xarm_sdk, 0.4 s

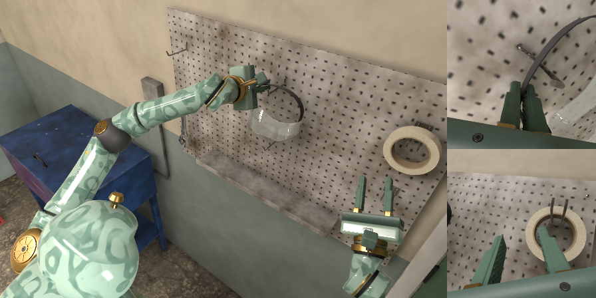R 575 -287 1436, 78 34 52, 12 -90 42, 42. L 685 78 1500, 95 -8 -29, -30 -38 -87, 5. Camera -2 -331 1939, 59 48 -65, 63 -78 0
right.set_servo_cartesian([575.0, -287.2, 1436.1, 38.9, -48.3, 156.2])
right.set_gripper_position(322)
left.set_servo_cartesian([684.8, 77.7, 1499.8, -108.6, -22.9, -87.3])
left.set_gripper_position(40)

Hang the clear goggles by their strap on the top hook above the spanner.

right.set_servo_cartesian([574.9, -287.3, 1436.1, 38.9, -48.2, 156.2])
left.set_servo_cartesian([684.0, 77.3, 1505.0, -108.6, -23.0, -87.3])
left.set_gripper_position(3)
